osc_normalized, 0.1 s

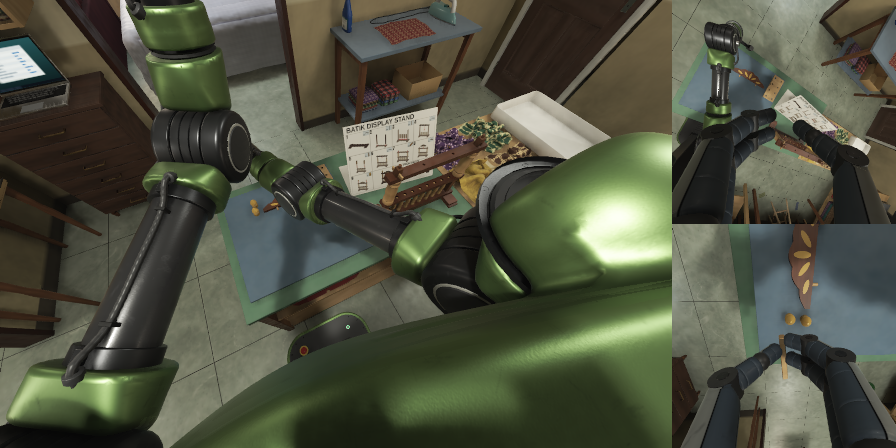R 778 42 221, -6 0 -100, -99 -11 6, 1, tips 0 -10 145, 12 8 146, -12 7 146. L 604 -129 764, 34 -20 -92, 41 -85 34, 18, tips 0 18 146, 12 -17 147, -12 -17 146. Base. Head -26 61. Camera 95 -31 852, 43 -21 -88, -43 -90 0

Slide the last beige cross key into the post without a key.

[0.003, -0.043, 0.008, -0.004, 0.010, -0.021, 1.00, 0.000, 0.000, 0.000, 0.000, 0.000, 0.000, 0.000, 0.000, 0.000, 0.000, 0.005, 0.000, 0.000, 0.000, 0.000, 0.72, 0.000, 0.000, 0.000, 0.000, 0.000, 0.000, 0.000, 0.000, 0.000, 0.000, 0.000, 0.000, 0.000, 0.000]
